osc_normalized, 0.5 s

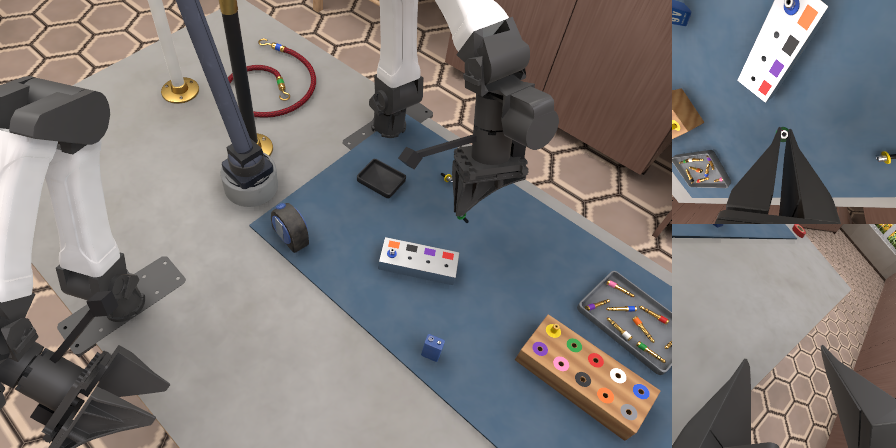R 282 -345 105, 79 39 -48, 61 -46 65, 75. L 326 187 83, 28 -15 -95, -79 53 -31, 8. Camera 616 -337 811, -44 39 -81, 66 75 0

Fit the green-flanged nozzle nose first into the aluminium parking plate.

[0.000, 0.000, 0.000, 0.000, 0.000, 0.000, -1.00, 0.040, -0.189, 0.041, -0.379, 0.280, 0.247, 0.92]
